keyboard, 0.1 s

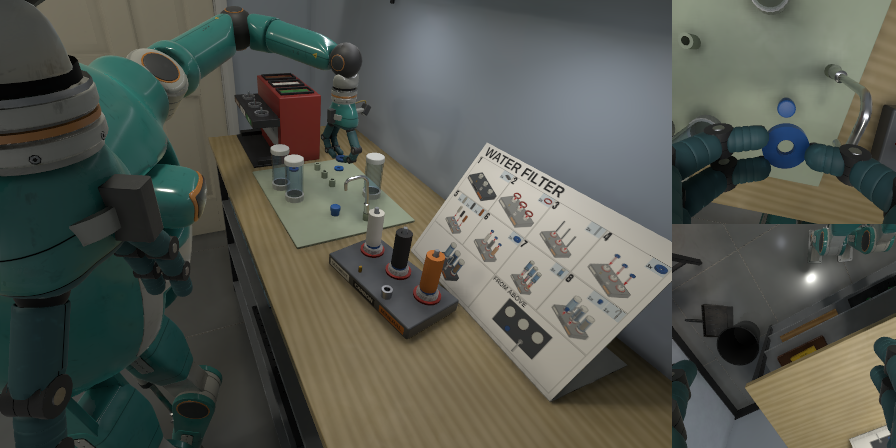R -132 221 163, 0 100 0, 4 0 100, 126, tips 0 -75 146, 12 74 147, -12 74 147. L 31 405 897, 1 100 0, 58 -1 -81, 22, tips 0 22 130, 12 -18 131, -12 -16 131. Base. Camera 571, 3 56 83, 100 -5 0

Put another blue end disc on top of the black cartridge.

L> d8 r5 s24 x15
